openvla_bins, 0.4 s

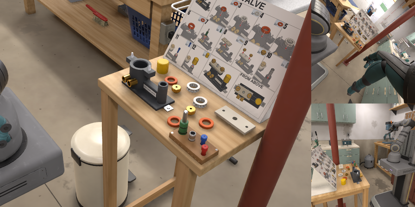R -229 61 435, -7 78 62, 77 -35 54, 75, tips 13 -10 103, 16 89 104, 3 66 101. Base. Camera 644, 7 -78 -62

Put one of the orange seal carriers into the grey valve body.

128 128 128 128 128 128 192 128 128 128 127 128 128 129 119 108 128 128 128
